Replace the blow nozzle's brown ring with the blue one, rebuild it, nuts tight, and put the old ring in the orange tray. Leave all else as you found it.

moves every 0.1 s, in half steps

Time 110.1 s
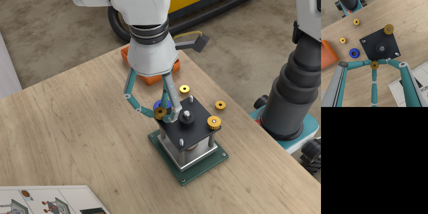C552 R495616337500600500461500408022t500483699i515509699m485508699e494553426

hold
R504498499500506500500t500508498i490494497m510494497
R504498499500520500500t500501500i500500501m500500501
R502498499500560500500t500499500i501501500m499500500
R502498499502602500500t500498500i501501500m499500500e504490499
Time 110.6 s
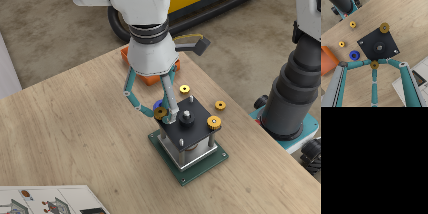C552 R495616337500600500445500417025t500481699i517509700m484510700e494553426

R502498499502634500500t500498499i501501499m498500499
R504498501502650500500t500498500i502502500m498501500
R504498501500656500500t500497500i503502500m497502500
R504498501500658500500m497502500e504484501
R502496499500658502500i502501500
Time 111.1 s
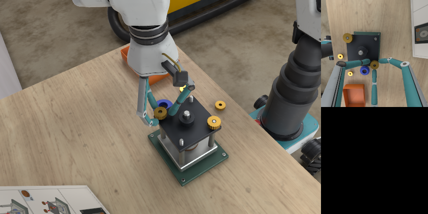C552 R495616337501600500400501506033t500477699i520511700m480511699e495550426

R502496499500658502500t500499500i501501500
R504498499500658500500t500499500
R502500500500658500500
R502498500500658500500e507480504
R504496501500658500500
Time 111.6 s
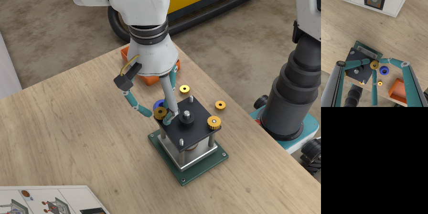C552 R495616337500600500461500592035t500476699i521512700m479512699e496546426

R504498499500658500500
R502498500500658500500
R502498499500658500500
R502498499502658500500
R504498499502658500500e513476499
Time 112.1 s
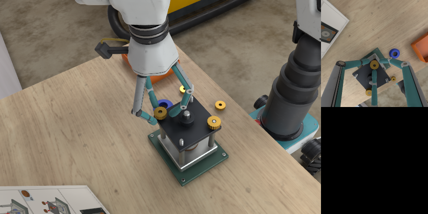C552 R495616337500600500565500576035t500476699i521512700m479512699e498542427

R502498499500658500500
R502498500500658500500
R504496501500658500500
R504498501502658500500
R504498499502650500500
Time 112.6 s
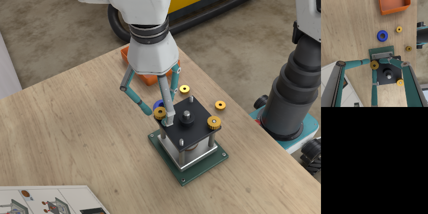C552 R495616337500600500597500476035t500476699i521512700m479512699e501537427

R502498499500608500500
R502496499500562500500
R502498500e502496499
hold
hold
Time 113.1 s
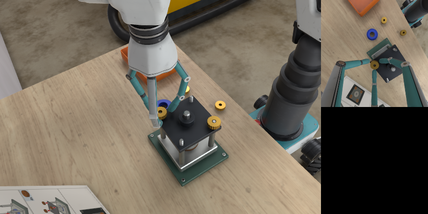C552 R495615337500600500582500442035t500476699i521512700m479512699e502534426

hold
R504498499500496500500t500504500i496497500m504498500
R504498499500490502500
R504498499500476502500t500504500i496497500m504498500
R502498500500458500500t500504500i495498500m504498500
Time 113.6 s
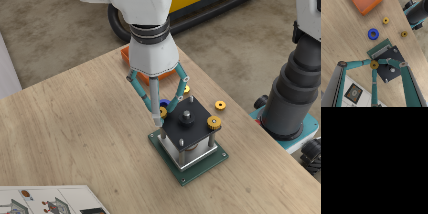C552 R495615337500600500586500449026t500480699i517509700m483510699e502534426

R502498500500428500500t500504500i496498500m504498500
R502498500500398500500t500502500i497498499m503499499
R504498499500376500500t500507497i490492495m511495496
R502498499500366500500t500513495i482488492m519490492
R502498499500362500500t500515494i480487491m521489491e490522500
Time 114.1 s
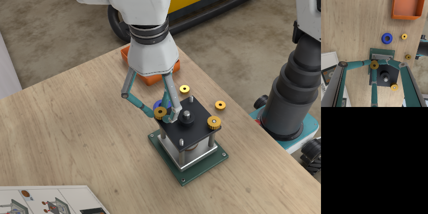C552 R495616337500600500598500521022t500482698i515509699m485508699e500538427

R502496499500362500500m520490492
R504496499500362502500
R504496499500362502500i481487492
R504496501500360500500t500514496
R504496499500360500500
